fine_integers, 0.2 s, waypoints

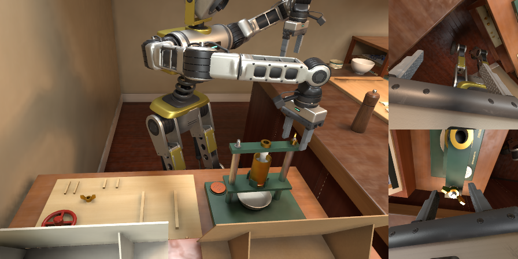R 558 -120 274, 0 1 -100, -95 32 0, 57. L 318 256 411, 0 0 -100, 0 -100 0, 110. Base. Camera 775 -802 703, -57 63 -54, 72 69 5
55763,-12047,27441,-18342,25446,43,5688,31789,25631,41060,31408,23,12,11000,0,0,0

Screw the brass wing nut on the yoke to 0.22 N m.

55771,-12055,27451,-18350,25440,42,2112,31766,25624,41076,31408,22,11,11000,-3,-6,-3
